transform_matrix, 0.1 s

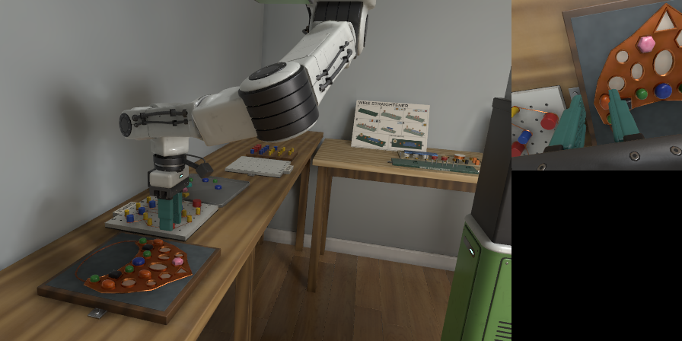R 647 161 78, 0 0 -100, -1 100 0, 32. Base. Camera 279 904 431, 22 -94 -27, -97 -25 5
matrix: -1.000 -0.011 0.001 0.647 -0.011 1.000 0.004 0.161 -0.001 0.004 -1.000 0.078; gripper: 0.032
base: 0.000 0.000 0.000

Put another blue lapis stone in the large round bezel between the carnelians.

matrix: -1.000 -0.023 0.001 0.653 -0.023 1.000 0.002 0.105 -0.001 0.002 -1.000 0.077
